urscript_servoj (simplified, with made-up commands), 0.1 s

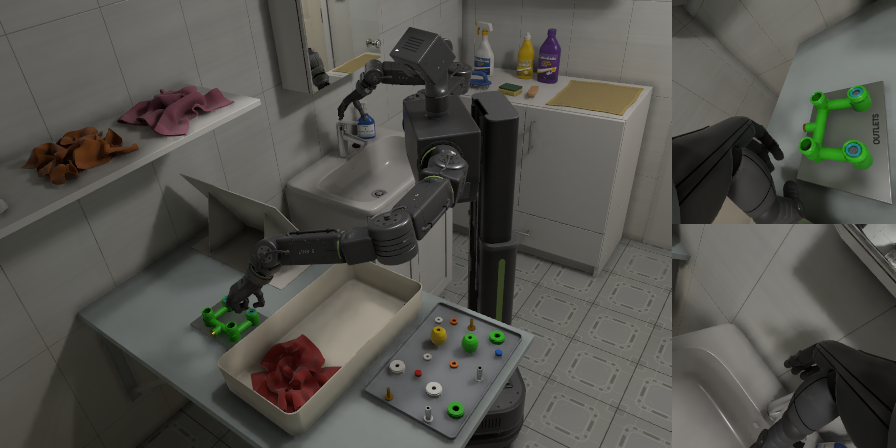R joints 92 131 -81 127 -100 65 -155, 279 -537 205, -1 0 -100, 90 -43 -1, 81, tips 13 -10 103, 18 89 104, 3 90 105, -11 90 102, -24 88 86. L joints 100 62 -112 88 73 -46 39, 612 372 116, -1 0 -100, -100 -6 1, 16, tips 14 -20 91, 14 -59 92, 5 -37 62, -8 -34 56, -18 -33 50. Torso joints 738. Base. Camera 327 1419 1038, 3 -83 -55, -99 4 -11
right: servoj([1.6047, 2.2805, -1.4200, 2.2224, -1.7381, 1.1274, -2.7068])
right: rq_move(0)
right: set_thumb([0.013, -0.010, 0.103])
right: set_index([0.018, 0.089, 0.104])
right: set_middle([0.003, 0.090, 0.105])
right: set_ring([-0.011, 0.090, 0.102])
right: set_little([-0.024, 0.088, 0.086])
left: servoj([1.7498, 1.0888, -1.9481, 1.5353, 1.2702, -0.8082, 0.6730])
left: rq_move(206)
left: set_thumb([0.014, -0.020, 0.091])
left: set_index([0.014, -0.059, 0.092])
left: set_middle([0.005, -0.037, 0.062])
left: set_ring([-0.008, -0.034, 0.056])
left: set_little([-0.018, -0.033, 0.050])
set_torso([0.738])
set_base([0.000, 0.000, 0.0000])

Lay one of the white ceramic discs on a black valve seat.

right: servoj([1.6082, 2.2940, -1.4189, 2.2260, -1.7313, 1.1256, -2.7167])
left: servoj([1.7561, 1.1016, -1.9478, 1.5546, 1.2607, -0.8123, 0.6817])
left: set_little([-0.018, -0.034, 0.049])
set_base([-0.038, -0.008, 0.0739])
